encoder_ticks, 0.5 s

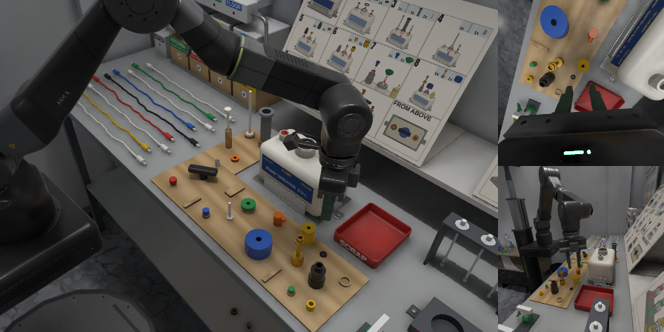R joints 42 56 57 0 67 19, 493 -478 904, 0 0 -100, 87 49 0, 31. Torso joints 451. Base. Camera -50 -762 1510, 56 52 -65, 69 -73 1
2526,2683,2697,2047,2813,2262,31,451,0,0,2048

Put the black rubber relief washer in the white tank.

2554,2765,2708,2049,2717,2251,31,451,0,0,2048
